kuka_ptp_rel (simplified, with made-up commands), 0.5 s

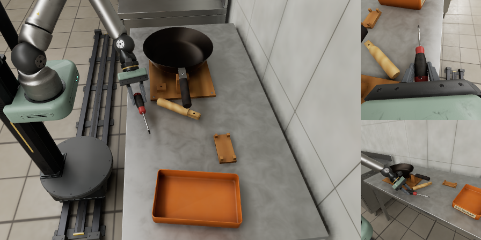R joints -63 52 -73 134 21 16 -119, 437 -129 52, 17 -68 -72, -97 -23 -1, 33. Torso joints 441. Base. Camera 519 -884 801, 7 65 -76, 99 -10 0

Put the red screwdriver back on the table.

PTP_REL {A1 2.82, A2 3.06, A3 5.29, A4 0.44, A5 1.17, A6 -4.17, A7 1.86}
GRIP(23.1)
